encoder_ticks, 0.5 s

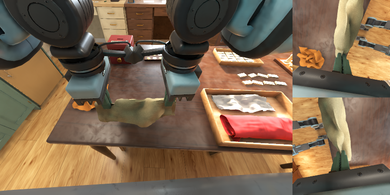R joints 145 28 -90 118 111 -90 -1, 402 -75 175, 0 1 -100, 100 1 0, 2. L joints 143 32 -88 120 109 -93 -1, 402 96 174, 0 0 -100, -100 0 0, 2. Torso joints 288. Base. Head -3 52. Camera 225 -4 421, 61 -3 -79, -5 -100 0
3699,2372,1026,3389,3306,1028,2034,2,3675,2409,1051,3410,3292,994,2032,2,288,0,0,2048,2014,2640

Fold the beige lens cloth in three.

3701,2372,1029,3389,3310,1025,2035,0,3677,2409,1054,3410,3296,992,2033,0,288,0,0,2048,2015,2640
